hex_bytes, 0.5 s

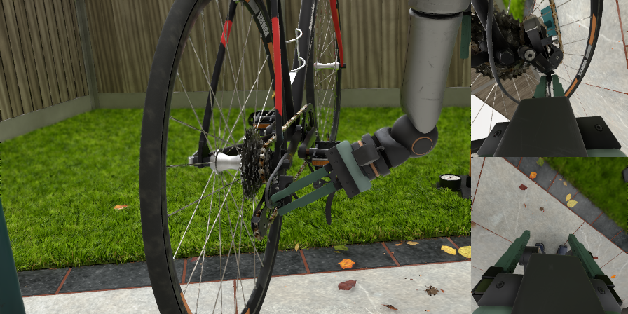R 503 142 1199, 0 100 0, 86 0 52, 80. L 54 305 752, -89 45 7, 40 85 -36, 12. Camera 736, -2 28 96, 100 7 0

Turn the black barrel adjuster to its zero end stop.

800800800800800800000806818808C787FC7F3FFF
